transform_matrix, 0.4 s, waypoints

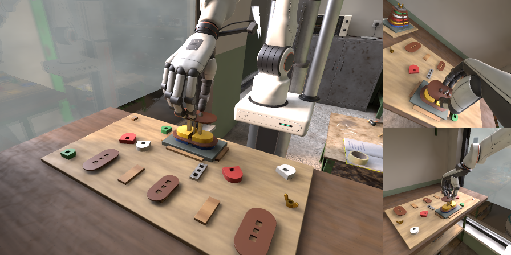R 551 -93 133, 1 0 -100, 100 -3 1, 42, tips 20 34 176, 30 95 178, 6 100 177, -18 92 173, -40 96 155. Base. Camera 1054 184 380, -77 -44 -47, -51 86 1
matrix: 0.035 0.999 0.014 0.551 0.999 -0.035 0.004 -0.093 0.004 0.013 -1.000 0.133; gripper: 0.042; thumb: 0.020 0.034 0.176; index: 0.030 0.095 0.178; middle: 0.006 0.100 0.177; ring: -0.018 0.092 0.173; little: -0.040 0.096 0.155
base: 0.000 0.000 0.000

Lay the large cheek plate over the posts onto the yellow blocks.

matrix: 0.036 0.999 0.015 0.552 0.999 -0.036 0.004 -0.093 0.005 0.014 -1.000 0.096; gripper: 0.027; thumb: 0.022 0.046 0.174; index: 0.029 0.087 0.176; middle: 0.006 0.097 0.177; little: -0.040 0.095 0.155
